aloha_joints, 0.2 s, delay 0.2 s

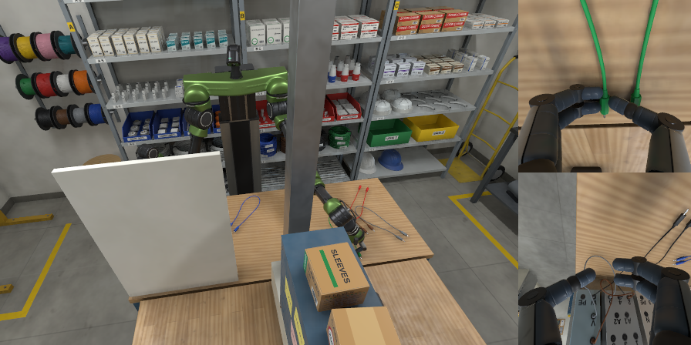R joints 49 18 136 7 -106 -142, 432 -501 154, 47 17 -87, -34 94 0, 22, tips 0 -20 130, 12 18 131, -12 19 131. L joints 10 59 34 -35 -74 -104, 796 406 0, 12 -4 -99, 18 98 -1, 7, tips 0 13 128, 12 -11 130, -12 -12 131. Torso joints 538. Base. Camera 1507 -76 1113, -77 9 -63, 14 99 -3
[0.183, 1.034, 0.595, -0.616, -1.295, -1.816, 0.06, 0.000, 0.013, 0.128, 0.012, -0.011, 0.130, -0.012, -0.012, 0.131, 0.849, 0.314, 2.381, 0.128, -1.849, -2.485, 0.17, 0.000, -0.020, 0.130, 0.012, 0.018, 0.131, -0.012, 0.019, 0.131, 0.538, 0.000, 0.000, 0.000]

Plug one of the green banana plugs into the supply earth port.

[0.183, 1.034, 0.580, -0.613, -1.286, -1.809, 0.00, 0.000, 0.002, 0.122, 0.012, -0.003, 0.126, -0.012, -0.002, 0.126, 0.847, 0.316, 2.380, 0.126, -1.850, -2.485, 0.17, 0.000, -0.021, 0.130, 0.012, 0.018, 0.131, -0.012, 0.019, 0.131, 0.538, 0.000, 0.000, 0.000]
